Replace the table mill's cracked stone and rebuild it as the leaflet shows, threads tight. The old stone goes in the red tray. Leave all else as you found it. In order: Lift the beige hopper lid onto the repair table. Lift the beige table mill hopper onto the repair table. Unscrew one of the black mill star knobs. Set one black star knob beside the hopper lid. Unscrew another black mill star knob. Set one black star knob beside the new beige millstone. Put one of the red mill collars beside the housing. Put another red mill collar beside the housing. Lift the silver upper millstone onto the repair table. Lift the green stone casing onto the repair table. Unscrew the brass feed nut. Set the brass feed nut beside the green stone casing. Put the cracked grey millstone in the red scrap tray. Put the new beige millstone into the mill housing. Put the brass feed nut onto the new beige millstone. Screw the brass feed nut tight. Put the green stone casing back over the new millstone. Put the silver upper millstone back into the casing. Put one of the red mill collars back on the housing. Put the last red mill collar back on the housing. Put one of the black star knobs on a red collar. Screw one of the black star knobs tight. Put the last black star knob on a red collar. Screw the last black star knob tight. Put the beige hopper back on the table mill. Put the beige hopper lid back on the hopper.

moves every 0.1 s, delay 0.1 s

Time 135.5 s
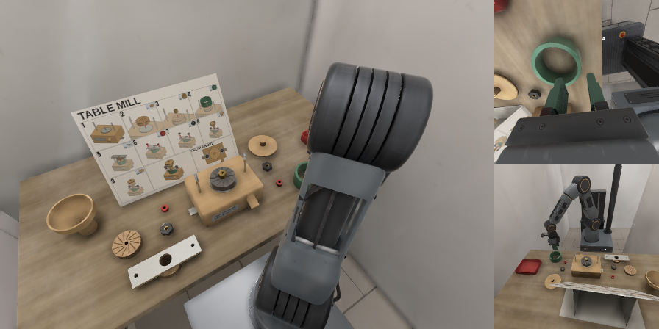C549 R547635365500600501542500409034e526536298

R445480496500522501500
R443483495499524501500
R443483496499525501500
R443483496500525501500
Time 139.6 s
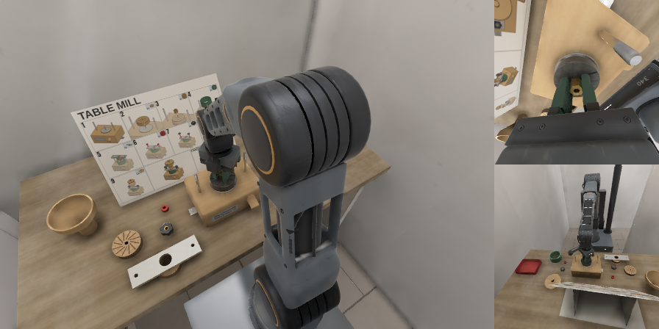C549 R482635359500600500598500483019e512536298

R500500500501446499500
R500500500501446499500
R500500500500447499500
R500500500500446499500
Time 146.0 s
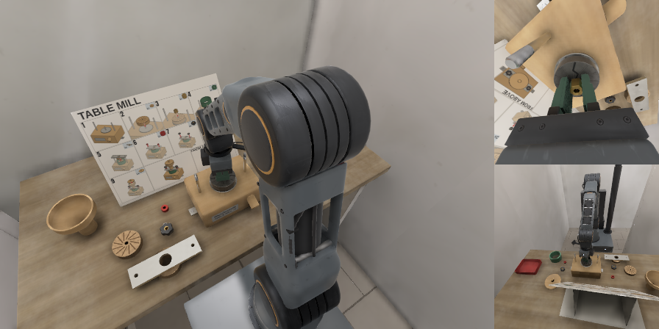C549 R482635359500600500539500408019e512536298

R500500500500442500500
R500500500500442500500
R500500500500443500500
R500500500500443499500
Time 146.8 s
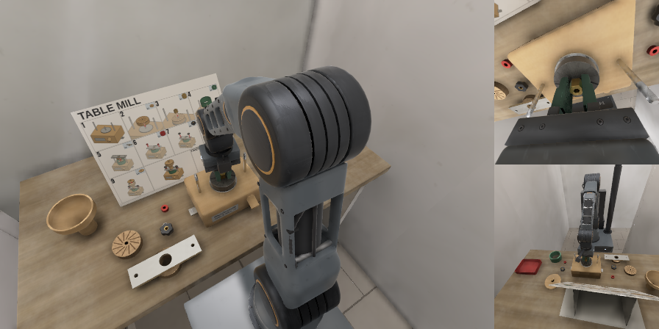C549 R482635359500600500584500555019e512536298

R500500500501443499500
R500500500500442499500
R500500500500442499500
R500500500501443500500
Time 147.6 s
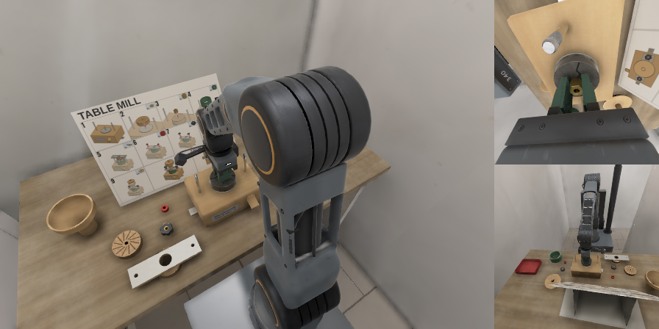C549 R482635359500600500432500573019e513536298

R500500500501443500500
R500500500501443500500
R500500500501447500500
R500500500501467500500
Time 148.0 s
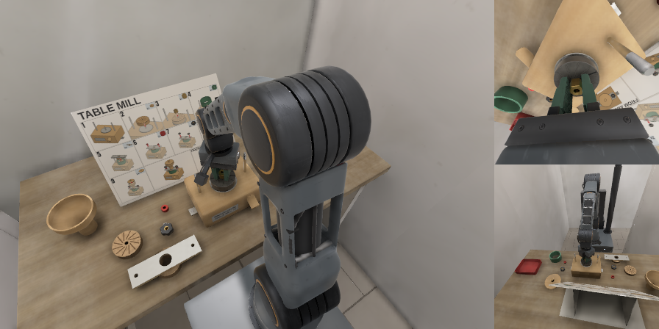C549 R482635359500600499400500491019e513536298

R500500500501488500500
hold
hold
R500500500501500500514
hold
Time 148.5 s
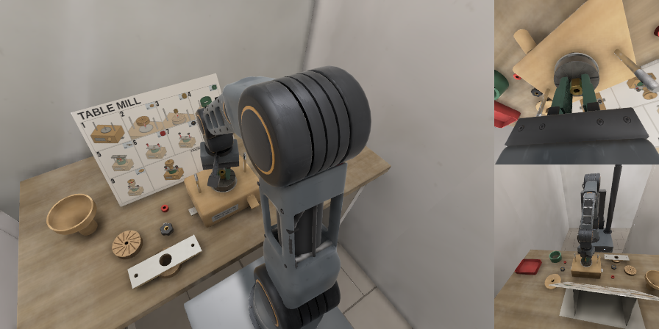C549 R482635359500600499401500486019e513536298

hold
hold
hold
hold
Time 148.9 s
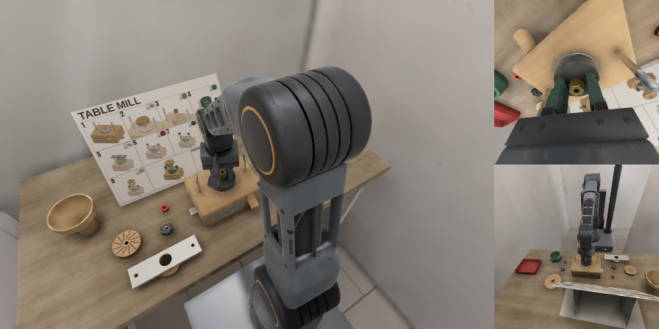C549 R482635359500600500401500486033e513536297

R500500500500505500500
R500500500500525500500
R500500500500546500500
R500500500500555500500
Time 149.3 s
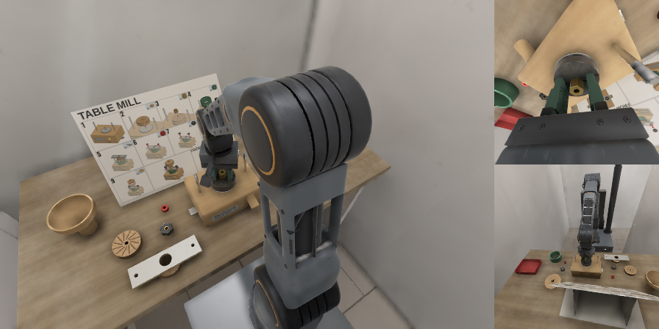C549 R482635359500600500403500523033e513536297

R500500500500557501500
R500500500500557501500
R500500500500558500500
R500500500500558500500
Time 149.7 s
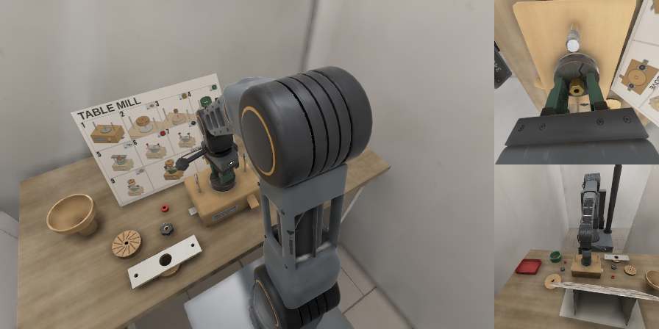C549 R482635359500600500465500594033e513536297

R500500500500557500500
R500499500500557501500
R500500500500557501500
R500500500500557500500
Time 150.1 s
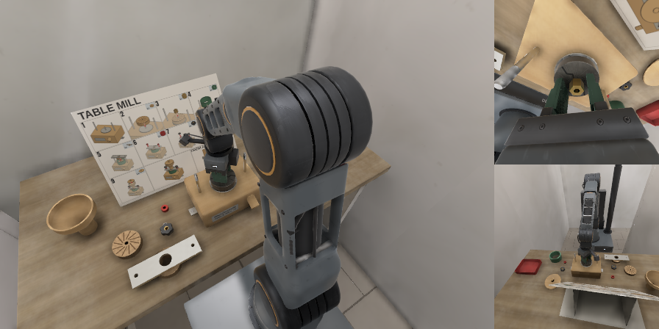C549 R482635359500600500539500592033e513536297

R500500500499557500500
R500500500500558501500
R500500500500558501500
R500500500500557500500
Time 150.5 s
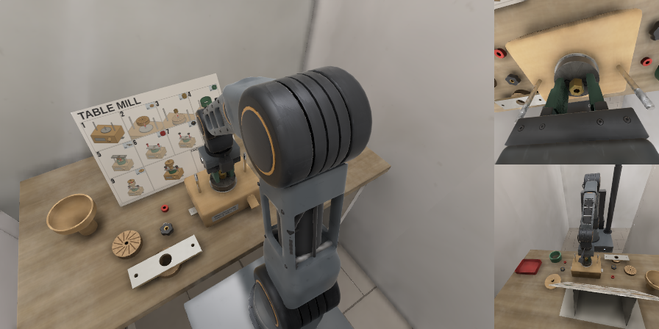C549 R482635359500600500598500519033e513536297

R500500500500557500500
R500500500500557500500
R500500500500558501500
R500500500500558501500
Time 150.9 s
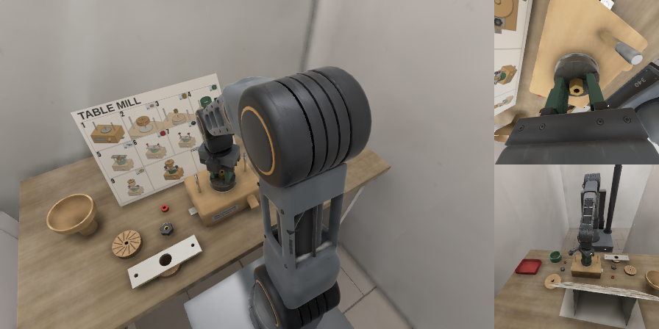C549 R482635359500600500584500446033e513536297

R500500500500557500500
R500500500500557500500
R500500500500557500500
R500500500500557501500
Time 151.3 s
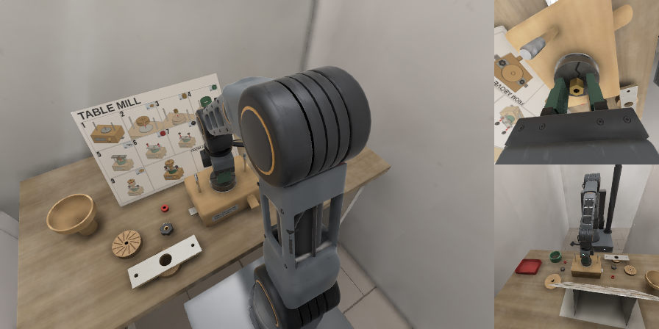C549 R482635359500600500512500401033e512536298

R500500500500554501500
R500500500500533500500
R500499500500512500500
hold
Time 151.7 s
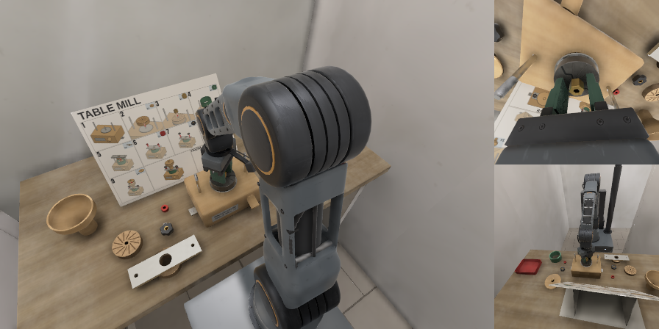C549 R482635359500600500461500408033e513536297

hold
R500500500500499500467
hold
hold
hold
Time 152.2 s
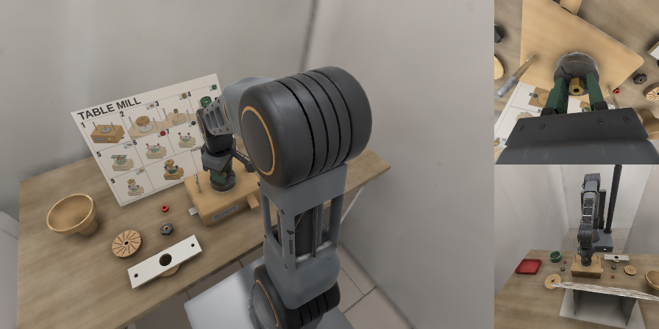C549 R482635359500600500462500408033e513536297

hold
hold
hold
hold
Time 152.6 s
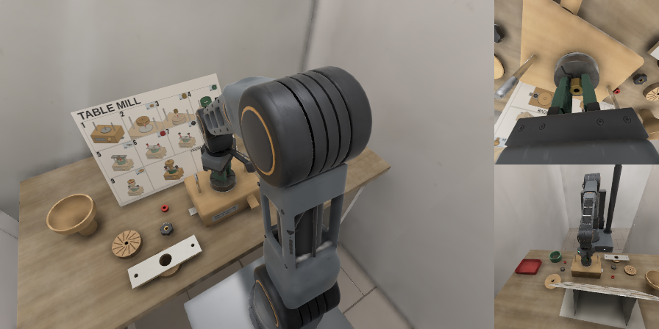C549 R482635359500600500462500408019e513536297

R500500500500496500500
R500500500500476500500
R500500500500454499500
R500500500500445499500
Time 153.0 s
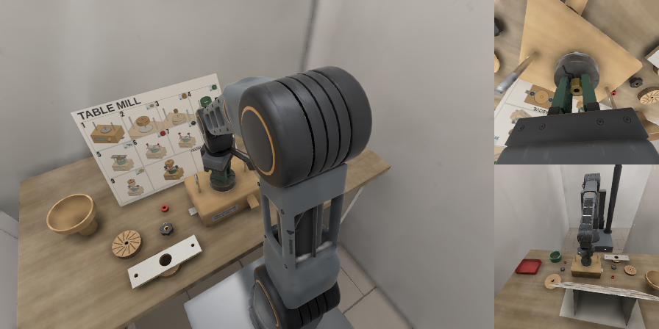C549 R482635359500600500486500401019e513536297

R500500500500443500500
R500500500500442499500
R500500500500443499500
R500500500500443500500
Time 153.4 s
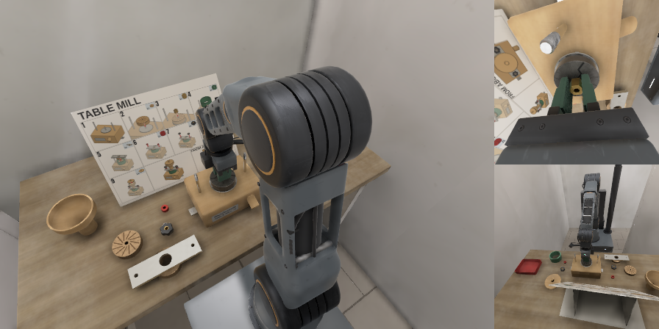C549 R482635359500600500567500426019e512536297

R500500500500443500500
R500500500501442499500
R500500500501442500500
R500500500500442500500
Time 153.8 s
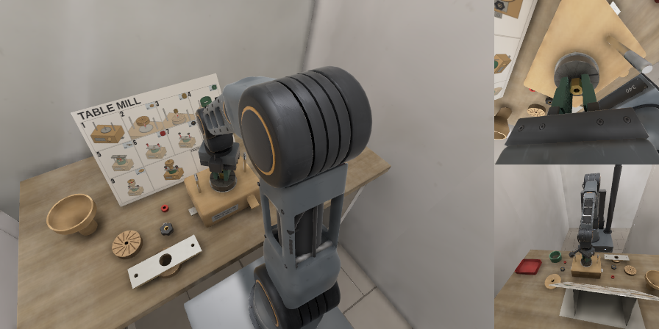C549 R482635359500600500600500503019e513536297

R500500500500443499500
R500500500500443500500
R500500500500443500500
R500500500501443499500
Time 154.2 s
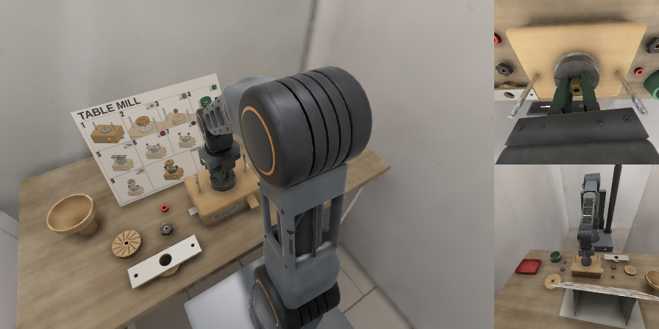C549 R482635359500600500553500585019e513536297

R500500500501442500500
R500500500500443500500
R500500500500443499500
R500500500501442500500
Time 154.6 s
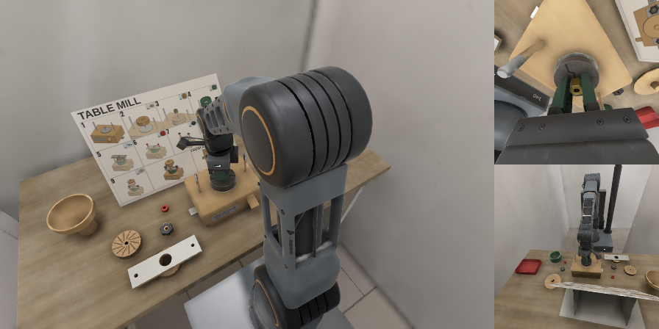C549 R482635359500600499480500598019e513536297

R500500500501442500500
R500500500501443499500
R500500500501443500500
R500500500500443500500
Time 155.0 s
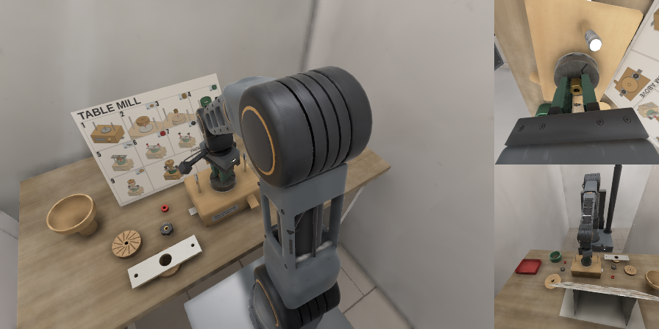C549 R482635359500600500407500538019e513536297

R500500499500446500500
R500500499501466500500
hold
hold
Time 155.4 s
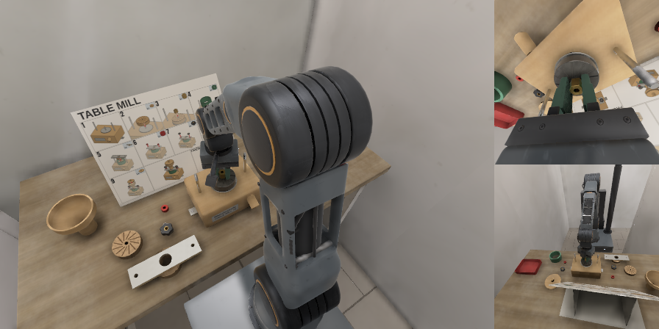C549 R482635359500600500401500487019e513536297

R500500499500500500500
hold
hold
R500500499500501500514
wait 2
